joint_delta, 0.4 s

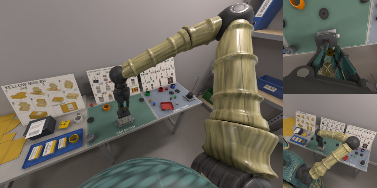R joints 130 36 56 130 -68 -65 -78, 529 -71 180, 0 0 -100, -39 -92 0, 20. Torso joints 542. Base. Camera 128 -30 638, 70 -27 -66, -36 -93 0

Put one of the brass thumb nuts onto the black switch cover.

R485516494463494484456491 T499 B500500500
